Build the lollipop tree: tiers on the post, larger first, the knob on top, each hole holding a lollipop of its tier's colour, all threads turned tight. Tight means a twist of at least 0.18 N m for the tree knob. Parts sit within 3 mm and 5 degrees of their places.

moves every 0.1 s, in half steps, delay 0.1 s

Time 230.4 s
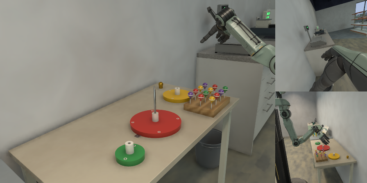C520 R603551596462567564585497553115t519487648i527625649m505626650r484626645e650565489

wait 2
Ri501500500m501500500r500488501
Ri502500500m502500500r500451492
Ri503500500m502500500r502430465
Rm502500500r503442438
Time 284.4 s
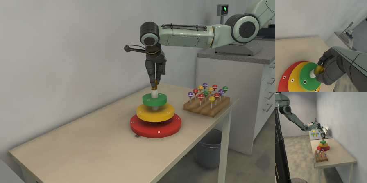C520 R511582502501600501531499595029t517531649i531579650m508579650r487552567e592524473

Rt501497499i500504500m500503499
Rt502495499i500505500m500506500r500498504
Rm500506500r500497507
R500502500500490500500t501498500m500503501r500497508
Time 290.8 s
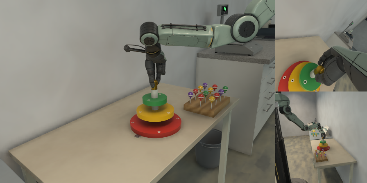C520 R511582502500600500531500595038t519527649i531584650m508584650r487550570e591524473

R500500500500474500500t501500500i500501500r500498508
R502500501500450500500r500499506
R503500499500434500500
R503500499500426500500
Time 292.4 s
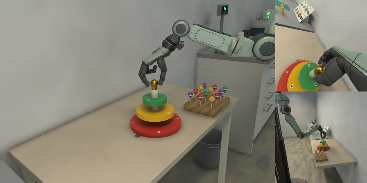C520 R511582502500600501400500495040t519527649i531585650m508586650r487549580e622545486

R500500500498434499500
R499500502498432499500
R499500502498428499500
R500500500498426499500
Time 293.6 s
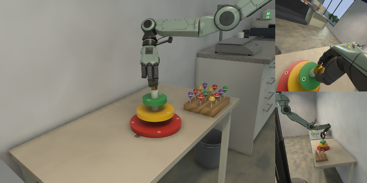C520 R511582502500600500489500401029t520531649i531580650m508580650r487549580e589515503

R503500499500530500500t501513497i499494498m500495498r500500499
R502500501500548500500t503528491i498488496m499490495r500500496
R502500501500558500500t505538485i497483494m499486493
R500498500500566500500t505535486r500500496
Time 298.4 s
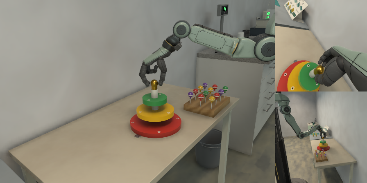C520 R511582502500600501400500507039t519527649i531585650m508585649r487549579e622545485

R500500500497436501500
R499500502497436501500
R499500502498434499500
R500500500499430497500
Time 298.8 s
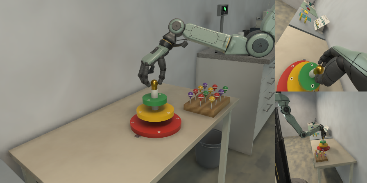C520 R511582502500600501407500464039t519527649i531585650m508585649r487549579e618543489

R500500500499428497500
R500500500498428499500
R500500500498430499500
R500498500499430497500
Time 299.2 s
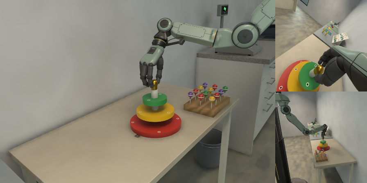C520 R511582502500600501444500417039t519527649i531585650m508585649r487549579e603531498

R500498500499434497500t500503500i500497500m500497500
R500498500498442499500t500505500i500495500m500496500
R500500500500454500500m500496500
R500498500500474500500t500504500i500495500m500496500
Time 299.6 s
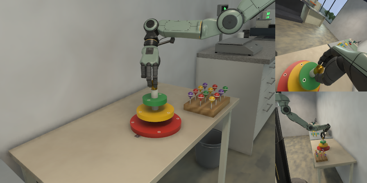C520 R511582502500600500486500401031t520531649i531581650m508582649r487549579e590517503

R503498499501500498500t500504500i500495500m500496500
R502500501501528498500t500499500i500501500m500496500
R502500501500546500500t501511497i499495498m500497498r500500499
R502500501499558502500t503527492i498487496m499491496r500500497
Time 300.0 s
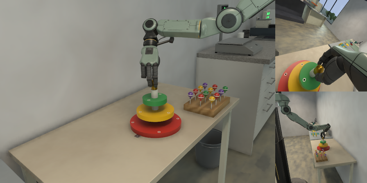C520 R511582502501600501470501404028t519532649i531580650m508578649r487549579e595522502

R500500500499564502500t505539485i498480494m499484493r500500496
R501500498500568500500t506539484i498480493
R499500497500570500500t506539484i497479493m500484493r500500497
R499500497502572501500t506536486i496480494m500485495r500500497
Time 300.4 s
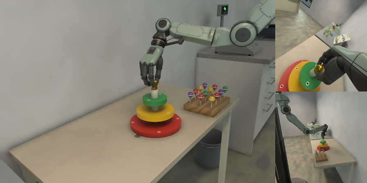C520 R511583503501600500427501431023t518535648i532578650m508576648r487549575e609535496

R499498497502574501500t506534487i496482494m500487495r500500497
R497500496501570503500t505530489i497484495m499489495r500501497
R497500496501566503500t505526492i498486496m500491497r500501497
R497500496502566501500t504522494i498489497m500494498r500501497
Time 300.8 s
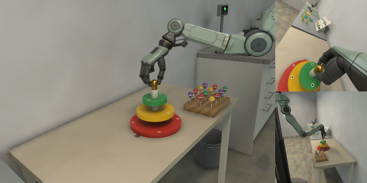C520 R511582503500600500402500479024t518534648i531578650m508576649r487550571e620543489

R497500496500566500500t504520494m500495498r500501497
R497500496502564501500t504518495i498491497
R497500496502562501500t505517496i498491498m500496499r499501498
R495500497502562501500t505520494i498489497m500494498
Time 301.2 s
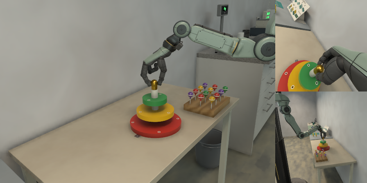C520 R512582503500600500404500528025t518533648i531578650m507576649r486551568e624546482

R495500497502564501500t505522494i498488497r500501500
R495500497502566501500i498489497r500501500
R495500497501566498500
R495500497501568498500t506522494
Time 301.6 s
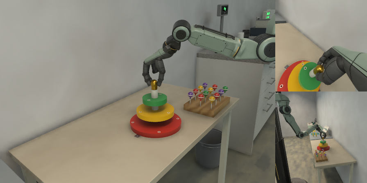C520 R512582503500600500429500570025t518533648i531578650m507576649r486552567e620544478

R494500499503572499500
R494500499503574499500
R494500499500576500500
R494500499500578500500
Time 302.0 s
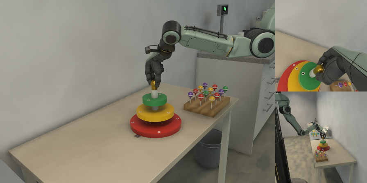C520 R512583502500600500478500598025t518533649i531578650m507576649r486552567e608538474

R493500501501576498500t504513497i499494498m500497499
R493500501501568498500t501502500i500499500m500499500
R493498501501552498500t501500500i500501500m500501500
R495498502501526498500t501499500
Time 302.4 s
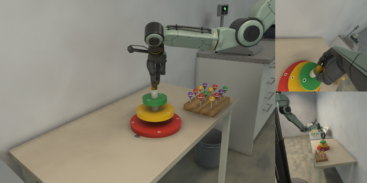C520 R511582502500600500528500596027t517532649i531579650m507577649r486552567e593526473

Ri500501500m500500499
Rt501499500i500502500m500500499
R500498500500500500500t501497500i500504500m500503500
Rt501495500i500505500m501507501r500498505
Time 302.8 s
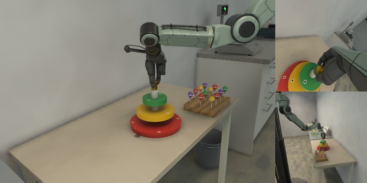C520 R511582502500600500531500595032t518530649i531581650m507579649r486552567e592524473

Rt501496500m501507501r500499506
Rt501499500m501504501r500499506
R500500500500490500500r500499506
R500500500500470500500r500499505
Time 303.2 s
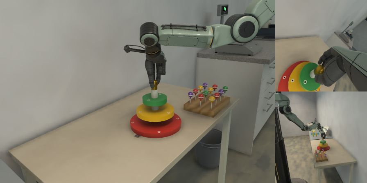C520 R511582502500600500528500596040t519527649i531585650m508586650r486550575e592525473

R502502501500450500500r501498505
R500500500500434500500
R502500501500424500500
R502500501500424500500
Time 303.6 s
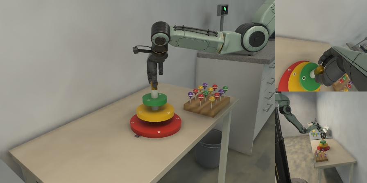C520 R511582502501600500481500598039t519527649i531585650m508586650r487548580e606536474

R502500501500426500500
R500500500499428502500
R500502500499430502500
R500502500499430502500
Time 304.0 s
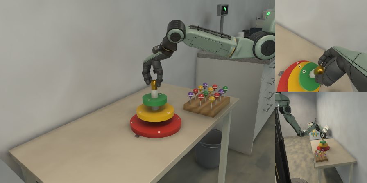C520 R511582502501600501431500573039t519527649i531585650m508586650r487548580e618544477

R500500500497432501500
R500500500498436499500
R500502500500436500500
R500502500499436502500
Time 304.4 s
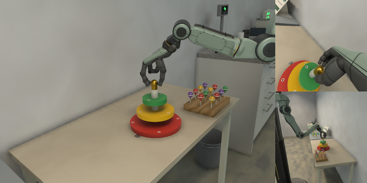C520 R511582502501600501404500529039t519527649i531585650m508586650r487548580e623546482

R500500500497436501500
R499500502498436499500
R499500502498436499500
R500500500498434499500
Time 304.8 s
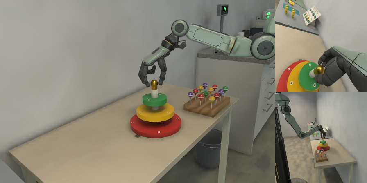C520 R511582502500600501402500480039t519527649i531585650m508586650r487548580e620544488

R500500500498436499500t500503500i500497500m500497500
R499500502498442499500t500507500i500494500m500493500
R499500502498454499500t500509500
R500500500498474499500t500500499i500494500m500494500
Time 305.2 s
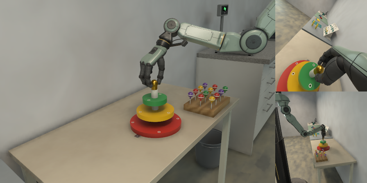C520 R511583502499600501420500441030t520531649i531580650m508580650r487548580e612538494

R500500500499490497500t500502500i500497500m500497500
Rt501515496i499493498m500494497r500501498
R500500500500506500500t503531490i498487495m499488494r500500497
R500500500500526500500t504542483i497481493m499483492r500500496
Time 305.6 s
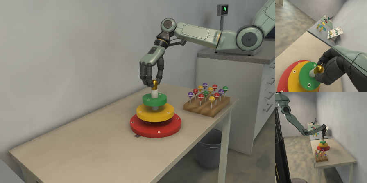C520 R511583503500600501421501438025t520533648i531578650m508576649r487549578e611537495

R501498498500546500500i497481493r500500496
R499498497500558500500t505540484i497480493r500500497
R499498497500566500500m499483493r500500497
R498498499501568503500r500500497
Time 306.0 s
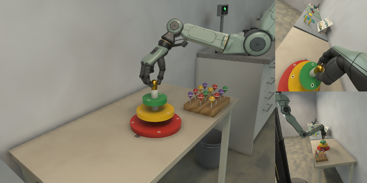C520 R511583503501600500403501475024t518534648i532577650m508576649r487548574e619543489

R496498498501566503500
R496498498502566501500t507537486i496482494m499485494r500501497
R496498498500566500500t507536486r500501497
R496498498500566500500t508535487i497483494m500486494
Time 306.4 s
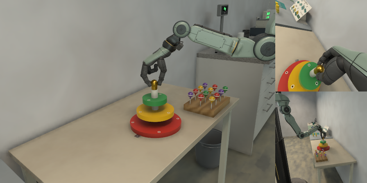C520 R511583502501600500403501525024t517534648i531577650m507576649r487549570e623546483

R496498500502566501500r499501498
R496498500502566501500r499502499
R496498498502568501500t508534487
R496498498502566501500
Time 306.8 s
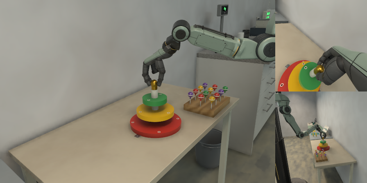C520 R512583502500600500427500569024t517534648i531577650m508576649r486551568e620545478

R496498500502560501500
R496498500502548501500t509534488i497484495r500500499
R496498500500526500500
hold
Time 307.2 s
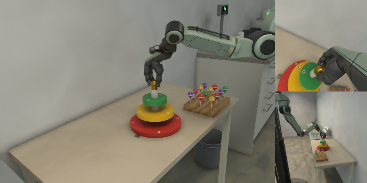C520 R511583502500600500454500589024t516534648i531577650m508577649r486551567e614541475

Rt511533488m499486494
Ri497485495
Rt508522494i498490497m500491497
R496496500t502505499i500497499m500498499
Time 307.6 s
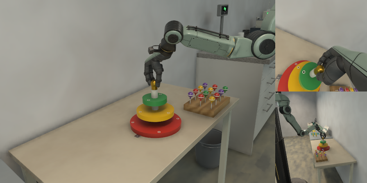C520 R511583502500600500454500589024t516533648i531577650m508576649r486551567e614541475

R497496501502496501500t500499500i501500500m501500500
R497496501502474501500i500501500m500501500
R498496499500454500500
R500498500498442499500t500501500i499502500m500501500
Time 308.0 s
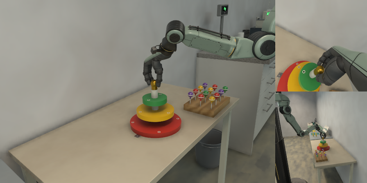C520 R511582502500600501438500578029t516530649i531578650m508578650r486551567e617543477

R501498503500436500500t500498500i500504500m500503500
R501500503499438502500t503502500i499497500m500501500r500497513
R500500500497442501500t504507499i499497500m500498500
R500502500500454500500t504524495i498490498m500490497r500499507
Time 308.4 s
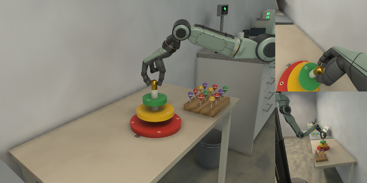C520 R511582502500600500409500542029t518530649i531577650m508579650r486548577e623546481

R500502500500476500500t504537487i498485494m499484493r500501497
R499502502497492501500t504542483i498481493m499483492r500500496
Rr500500497
R497502501500508500500i497480493m500483493r500501497
